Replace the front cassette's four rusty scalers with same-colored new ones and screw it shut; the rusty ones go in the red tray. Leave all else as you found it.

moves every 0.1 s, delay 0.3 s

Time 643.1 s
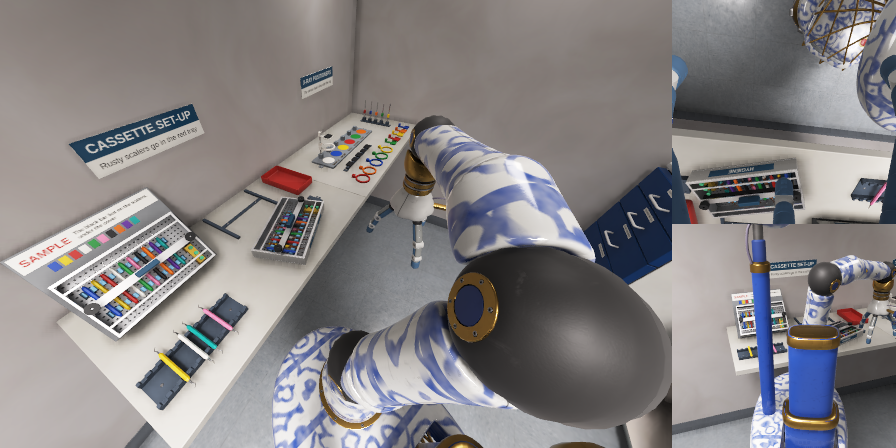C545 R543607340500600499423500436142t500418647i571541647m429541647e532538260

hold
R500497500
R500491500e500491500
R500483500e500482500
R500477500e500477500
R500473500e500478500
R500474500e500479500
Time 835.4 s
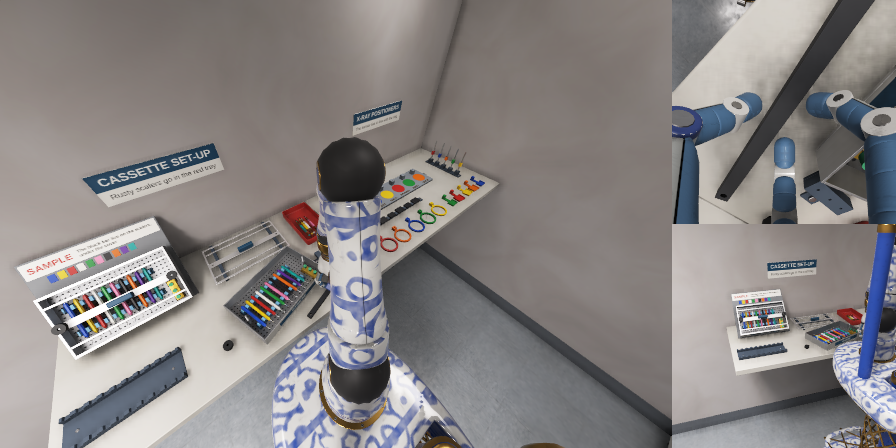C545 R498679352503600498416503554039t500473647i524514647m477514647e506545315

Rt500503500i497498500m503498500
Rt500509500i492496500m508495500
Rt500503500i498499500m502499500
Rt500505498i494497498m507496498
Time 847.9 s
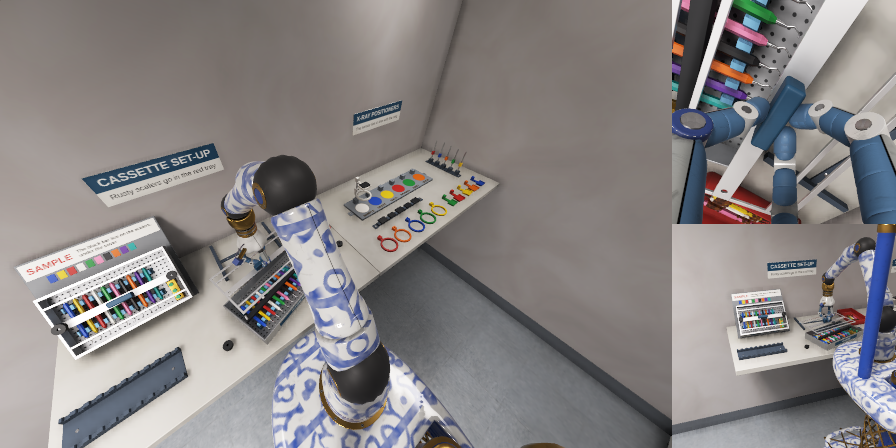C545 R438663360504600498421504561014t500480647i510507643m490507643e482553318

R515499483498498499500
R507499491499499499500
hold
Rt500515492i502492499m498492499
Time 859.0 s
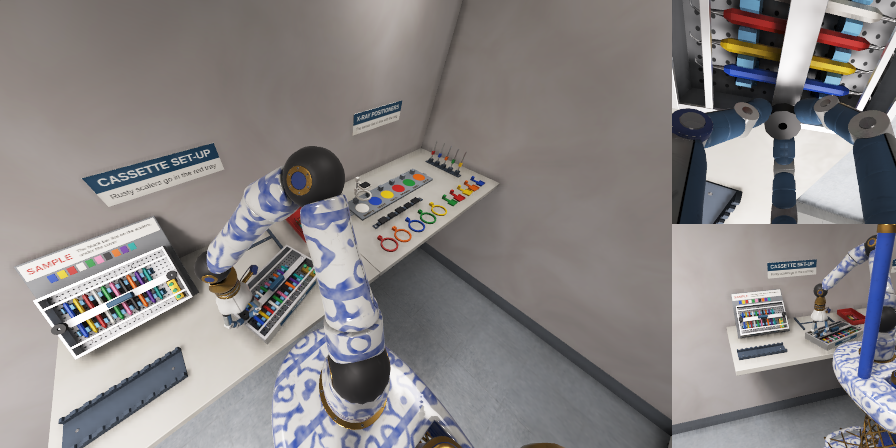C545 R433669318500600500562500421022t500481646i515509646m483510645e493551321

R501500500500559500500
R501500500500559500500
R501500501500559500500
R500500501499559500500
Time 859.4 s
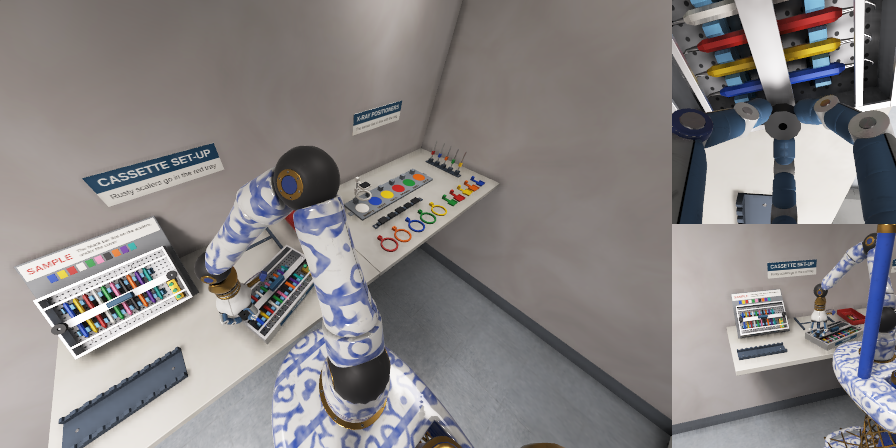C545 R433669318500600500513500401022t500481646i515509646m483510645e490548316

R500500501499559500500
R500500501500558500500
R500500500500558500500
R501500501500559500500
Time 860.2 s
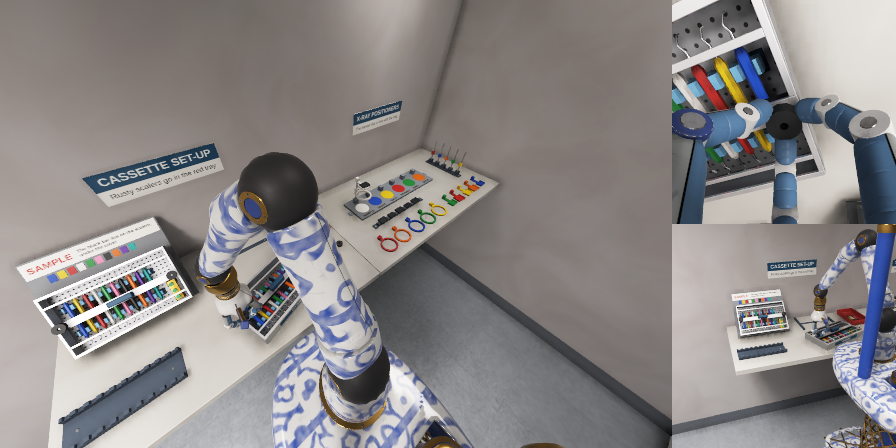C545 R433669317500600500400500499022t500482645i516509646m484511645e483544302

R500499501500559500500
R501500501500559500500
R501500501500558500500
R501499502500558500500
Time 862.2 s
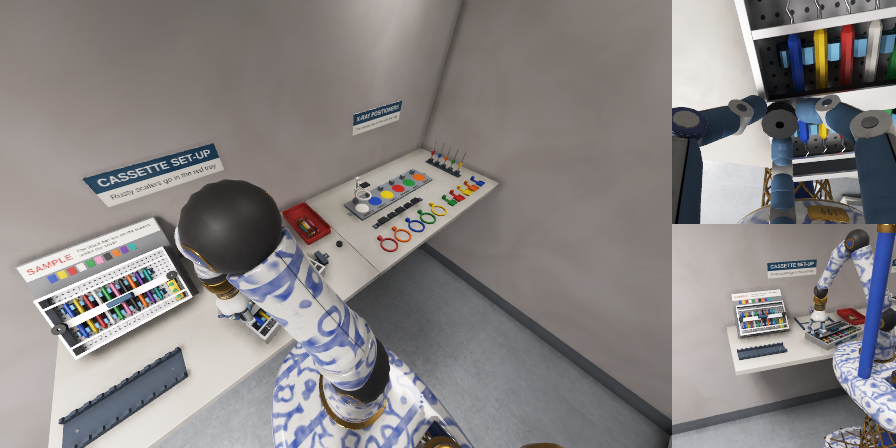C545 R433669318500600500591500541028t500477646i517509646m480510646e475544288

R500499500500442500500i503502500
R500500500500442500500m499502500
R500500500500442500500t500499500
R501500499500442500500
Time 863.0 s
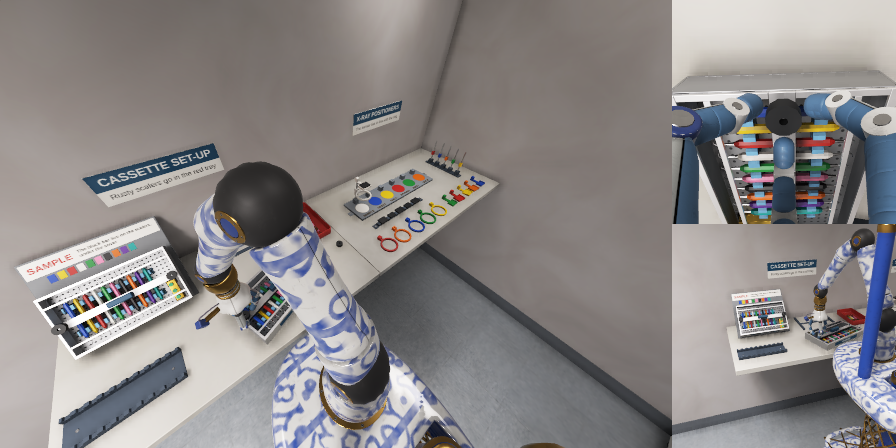C545 R433669318500600500448500586037t500473646i522513646m478513646e480543297

R500499500500442500500
R500500500500442500500
R500500499500442500500e508504516
R500500500501442500500
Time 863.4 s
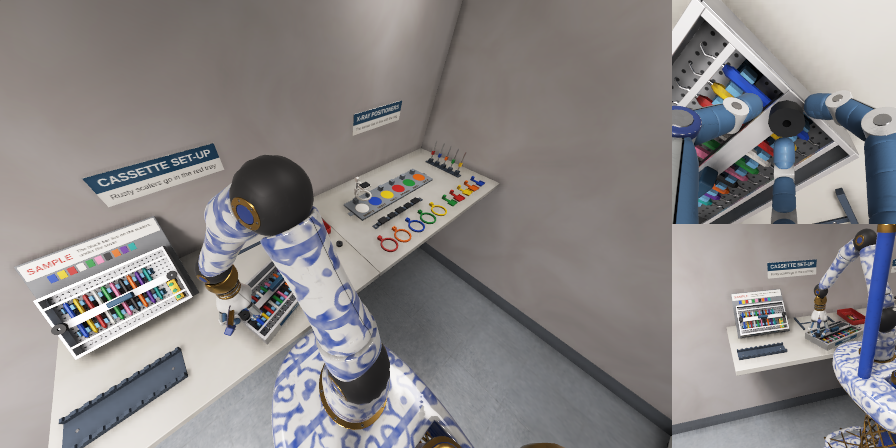C545 R434669318500600500402500519037t500473646i523513646m477513646e483544301

R500500500501442500500
R500500499500442500500
R500500500500443500500t500502500i499499500m501499500
R501500500500443500500t500504500i497498500m503498500
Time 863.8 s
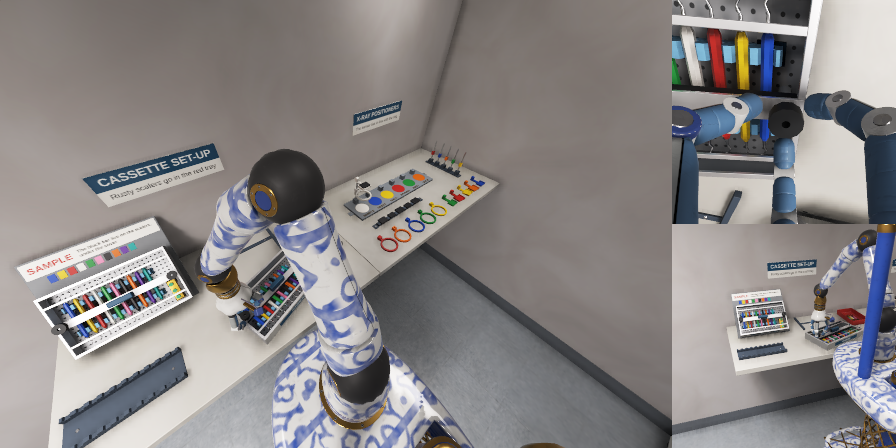C545 R433669318500600500421500439037t500473646i523513646m477513646e486545307

R500500500500442500500
R500500500500442500500t500504500i497498500m503498500
R500500500500446500500t500504500i497498500m503498500
R500499500500465500500t500504500i497498500m503498500
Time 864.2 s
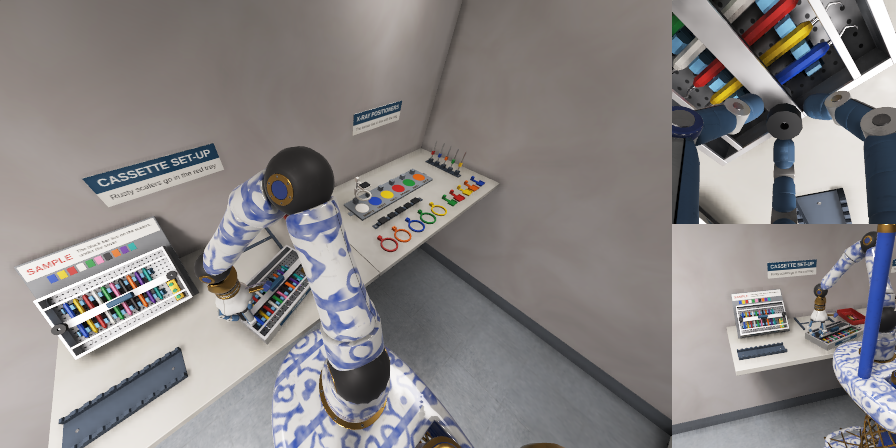C545 R433669318500600500492500400034t500475646i522512646m478513646e489547314

Rt500504500i497498500m500501500
Rt500499500i497498500
Ri496498501
R501500499500504501500t500505498i496498498m507496498
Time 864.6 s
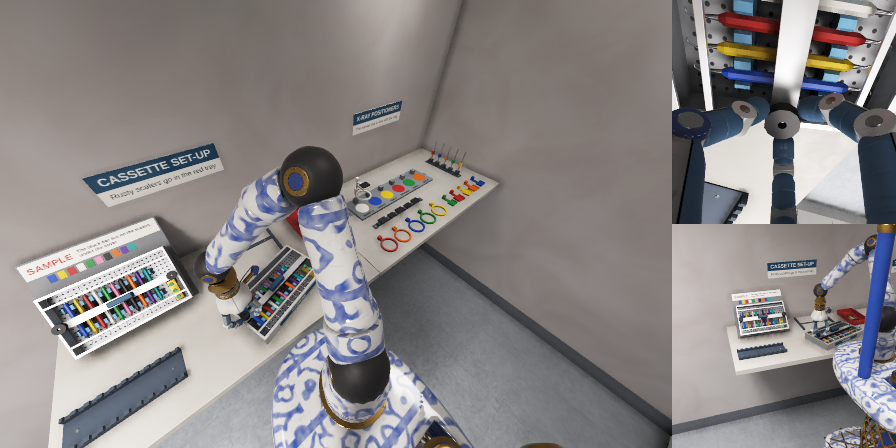C545 R433669318500600500560500420027t500479646i518510646m480511647e492551320

R500500499500523500500t500512495i488494493m514492493
R501500500500545500500t500511496m513493494
R501500500500556500500t500512495i487494493m514492493
R501500499500558500500t500513494i485493492m515490492
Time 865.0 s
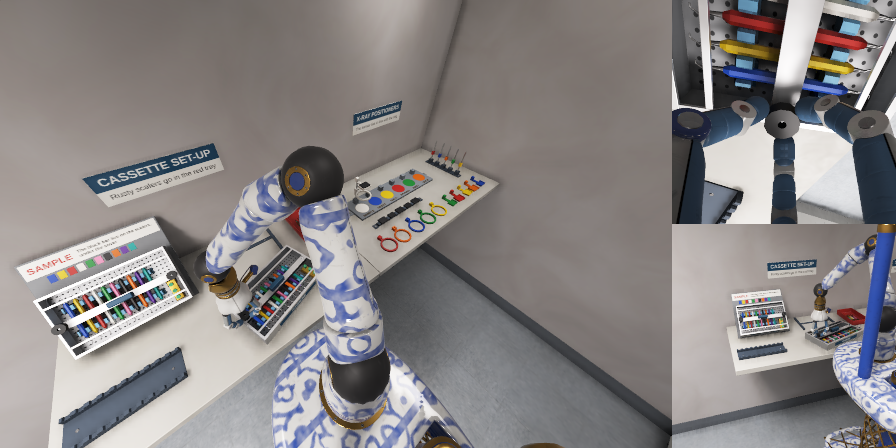C545 R433669318500600500560500420025t500479646i516509647m481511646e493550320

R501500499500558500500t500514494i483492491m517488491
R501499499500559500500t500516493i481491489m519487489
R501499500499559500500t500516492i480490488m520486488
R501500500499558499500
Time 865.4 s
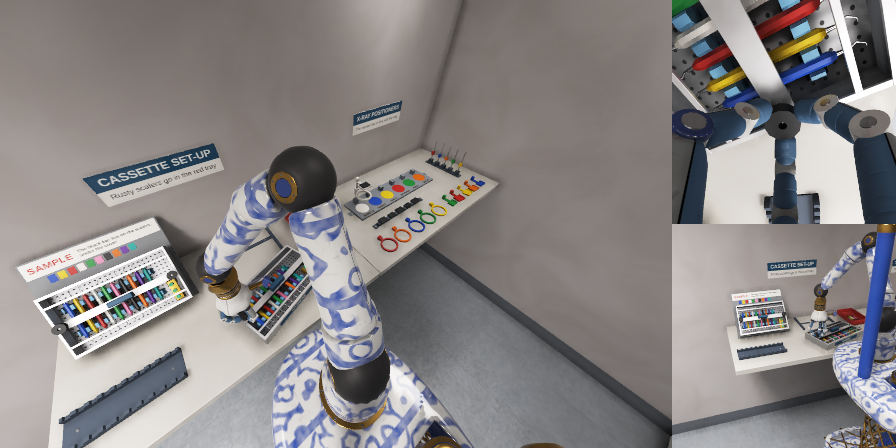C545 R434669318500600500492500400022t500481646i516508646m483511646e489547313

R500500499500558499500
R500499500500559500500
R500499500500559500500
R500500500500558500500
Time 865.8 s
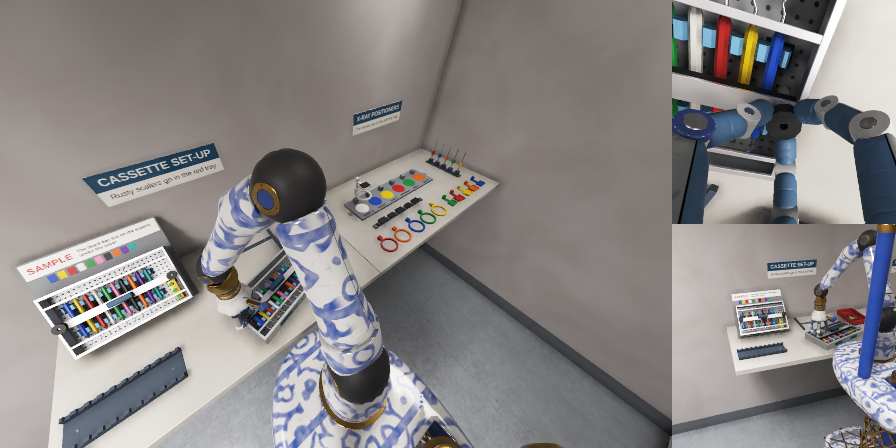C545 R434669317500600500420500440022t500483646i515509645m483512646e486545306

R500500500500558500500
R501499500499558500500
R500499501499558500500
R500500501500559500500e496500492
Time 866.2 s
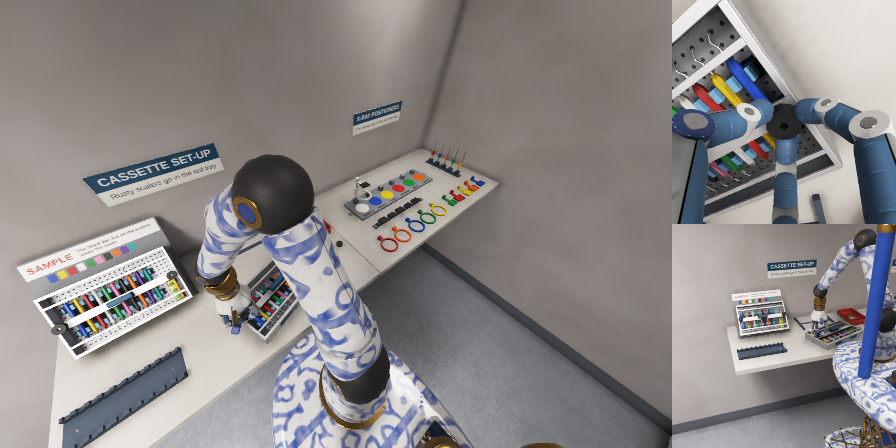C545 R433669317500600500402500521022t500482646i515509646m483512646e482544301

R500499501500559500500
R501499501500558500500i479491488
R501500501500558500500
R500500501500558500500
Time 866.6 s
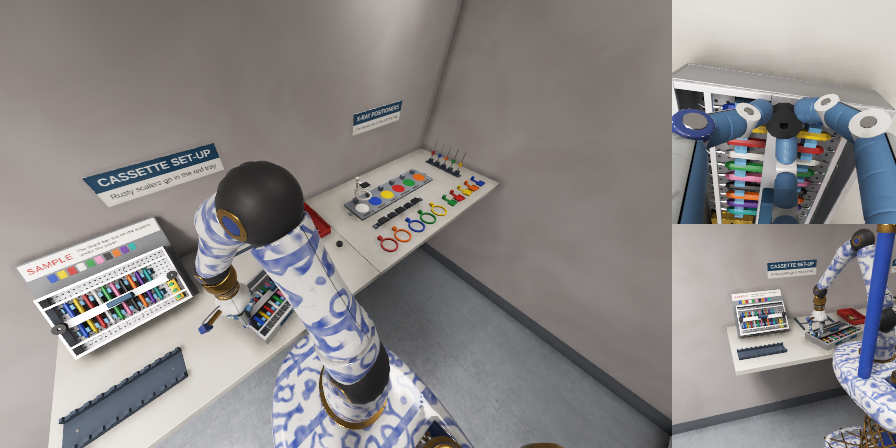C545 R433669317500600500451500587022t500482646i516508646m484512646e480544297

R501499501500558500500
R501499501500558500500
R501500502500559500500i479492489m518485488
R501499502500559500500
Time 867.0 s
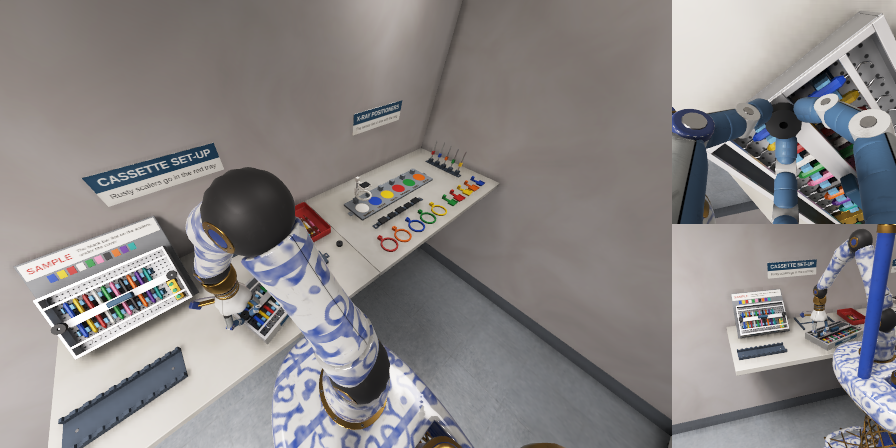C545 R433669318500600500533500595022t500482646i516508646m484511646e478543292

R501499502500558500500
R501499501500554500500t500513494i485494492m515490491
R501499501501533500500t500504498i495498498m506497498
R500500501501507500500t500499500i501500500m501500500
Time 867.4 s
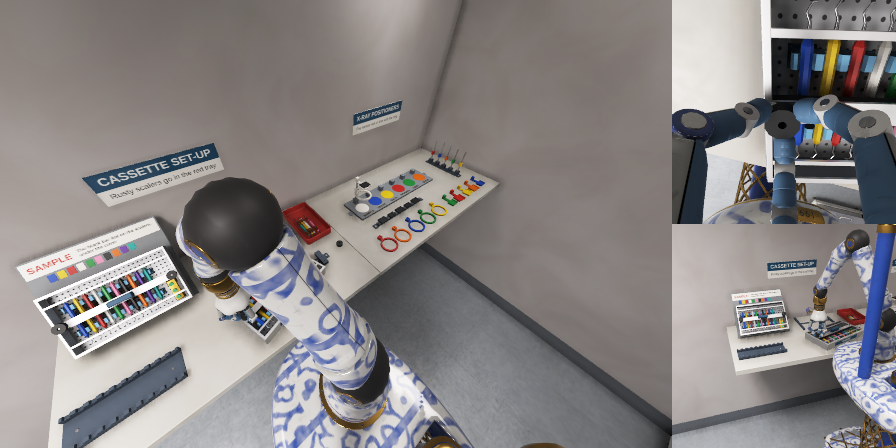C545 R433669318500600499592500538022t500481646i515508646m483510646e475544288

R501500500500477500500t500499500i502500500m500501500
R501500499500455500500t500498500i502500500m500501500
R501500499500444500500t500498500i502501500m499501500
R501500499500441500500t500496500i505503500m497502500
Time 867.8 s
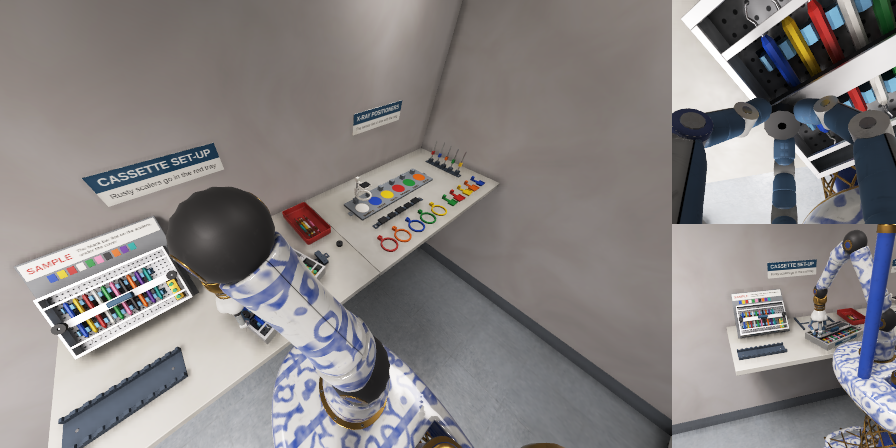C545 R433669318500600500600500490024t500480646i515509646m481511646e473544285

R500500500500441500500t500495500i505504501
R500500500500442500500t500495500m497501500
R500500500500442500500t500498500i503502500
R500500499500442500500i502501500
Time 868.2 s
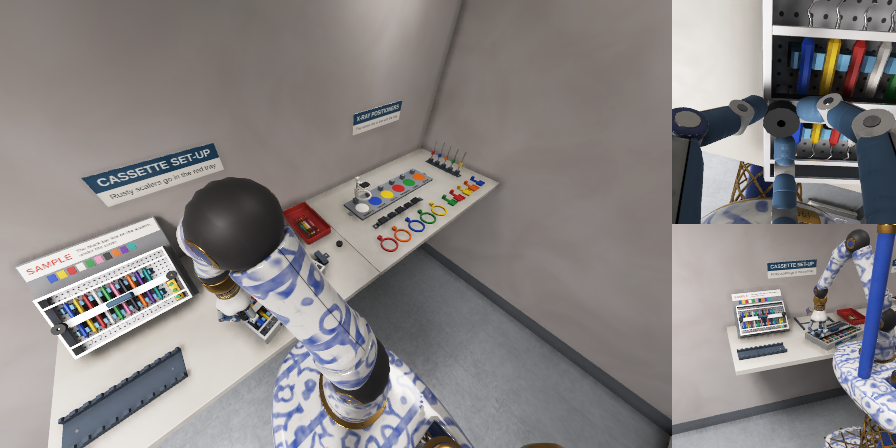C545 R433669318500600500581500559030t500476647i518510646m480512647e476543289

R500500499500442500500t500501500
R500500500500442500500
R500500500500442500500
R500500500500442500500
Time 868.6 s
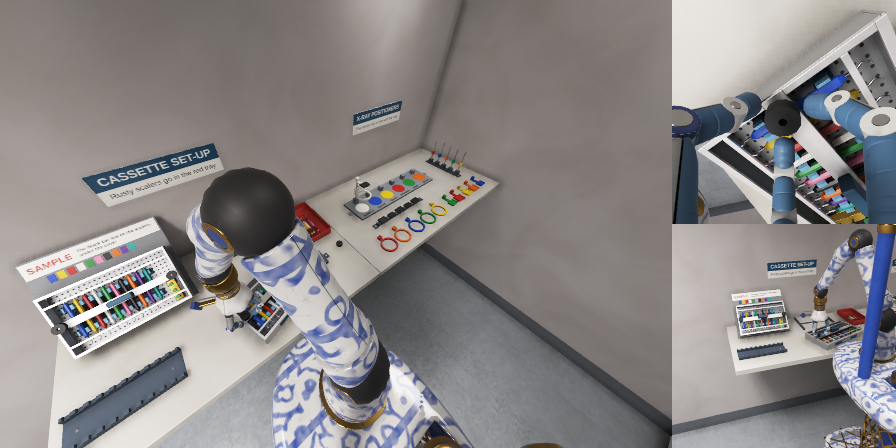C545 R433669318500600500509500600038t500472647i523513646m477513647e478543293

R500500500500442500500e507501514
R500500500500442500500
R500500500500442500500
R500500500500442500500
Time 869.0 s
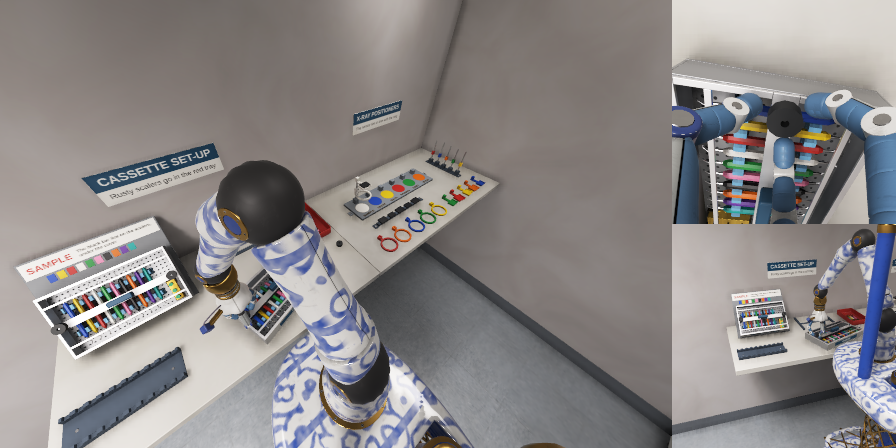C545 R433669318500600500432500573038t500473647i523513646m477513647e481544298

R500500500500442500500
R500500500500442500500
R500500499500442500500
R500500499500442500500
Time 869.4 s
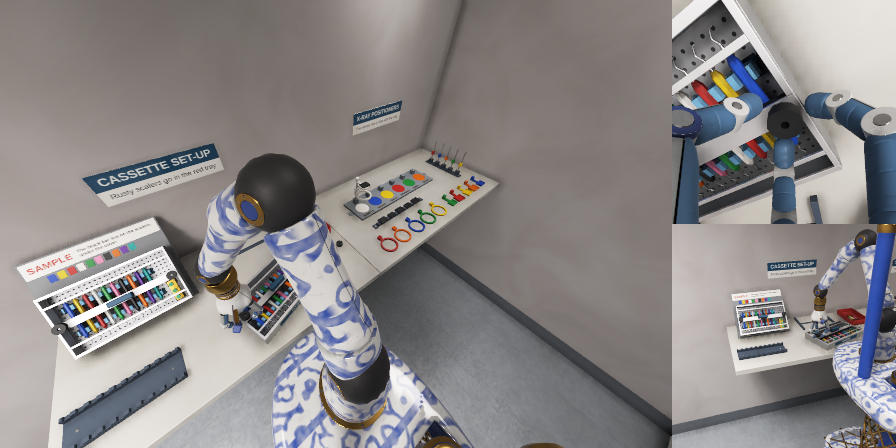C545 R433669318500600500400500498038t500473647i523513646m477513647e483545303

R500500500500443501500
R500500500500442501500t500503500i498499500m502499500
R500500500501442500500t500505500i496498500m504498500
R500500500501442500500t500505500i496498500e509508520
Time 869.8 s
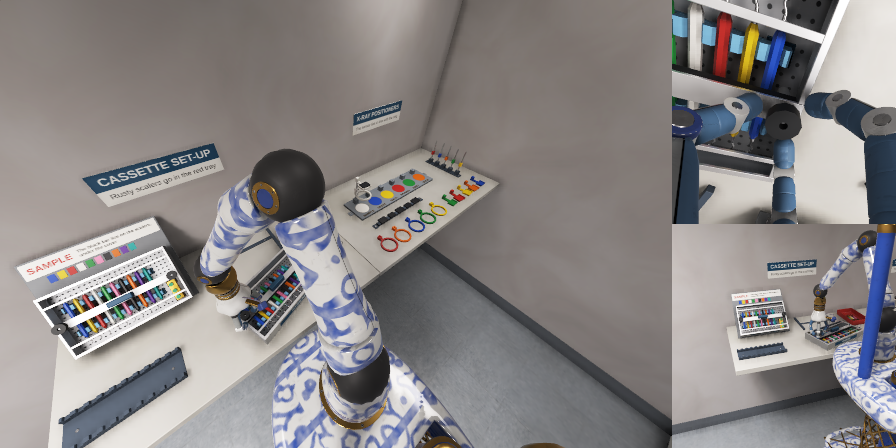C545 R433669317500600500435500424038t500473647i523513646m477513647e486546309

R500500500500442500500t500505500i496498500m504497500
R500500500500446500500t500505500i496498500m504497500
R500500499500466500500t500505500i496498500m504497500
R501500499500487500500t500499500i496498500m501500500
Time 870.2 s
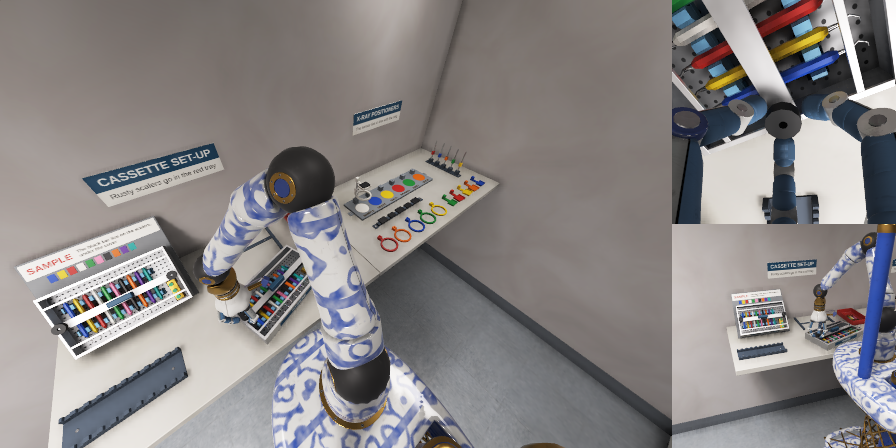C545 R433670318500600500514500401030t500477647i520512646m480512647e490549316

Rt500507497i493496496m508496496
Rt500514493i486491491m516492491
R500500500500504500500t500520490i480488487m522489486
R500500499500524500500m521489488
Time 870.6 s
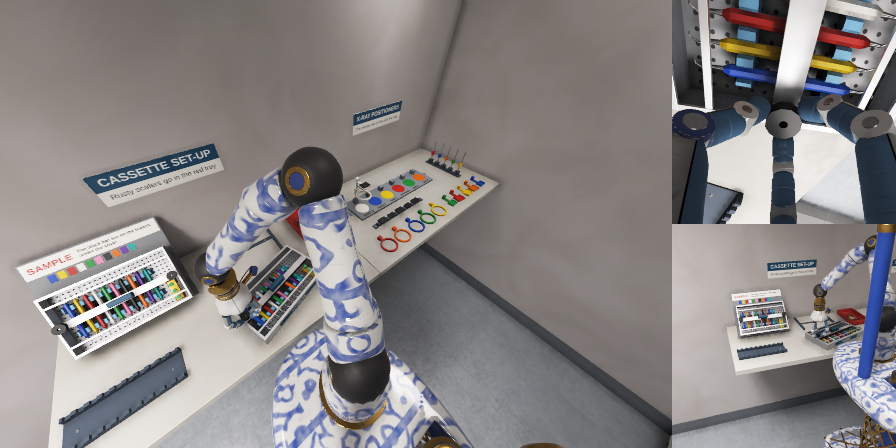C545 R433670318500600500561500421025t500479648i517510647m482509647e492551321

R500500499500545500500t500518491i481489489
R500499500500556500500
R500499500499559500500t500517492m519488489
R500499500499559500500
